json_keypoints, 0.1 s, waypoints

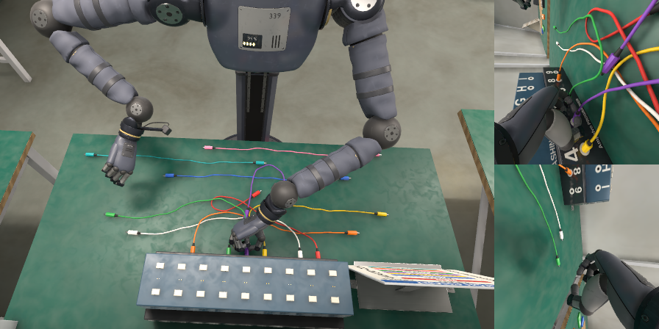R 365 -431 909, 17 -67 -72, 97 24 1, 10, tips 18 29 107, 17 65 108, 7 44 74, -10 41 66, -22 39 60. L 570 -26 836, 66 4 -75, 3 100 8, 2, tips 18 -35 106, 19 -59 108, 7 -45 62, -10 -43 56, -22 -42 51. Base. Camera 791 -37 1760, -49 1 -87, -2 100 2
{"right": {"points": [345.1, -350.4, 995.5, 350.8, -434.5, 908.8, 379.9, -427.4, 909.1], "thumb": [17.8, 29.3, 106.6], "index": [17.5, 64.7, 108.0], "middle": [6.6, 43.9, 74.2], "ring": [-9.9, 40.5, 65.8], "little": [-21.5, 39.2, 59.9]}, "left": {"points": [491.1, -31.4, 926.0, 570.5, -15.7, 836.8, 569.8, -37.2, 835.0], "thumb": [18.3, -35.4, 106.5], "index": [18.8, -58.5, 108.0], "middle": [6.8, -45.3, 62.3], "ring": [-9.8, -43.3, 56.1], "little": [-22.3, -41.5, 50.8]}, "base": [0.0, 0.0, 0.000]}

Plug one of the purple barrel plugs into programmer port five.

{"right": {"points": [346.3, -350.6, 994.8, 351.6, -434.8, 908.1, 381.2, -427.6, 908.3], "thumb": [17.4, 29.2, 106.9], "index": [16.8, 64.6, 107.8], "middle": [6.6, 44.0, 74.4], "little": [-21.4, 38.6, 59.6]}, "left": {"points": [501.1, -29.9, 926.0, 580.8, -14.7, 837.0, 580.2, -34.6, 835.3], "thumb": [20.3, -58.4, 91.2], "index": [23.6, -37.6, 93.0], "middle": [6.8, -45.3, 62.4], "ring": [-9.9, -43.4, 56.0], "little": [-21.7, -42.1, 50.4]}, "base": [0.0, 0.0, 0.001]}
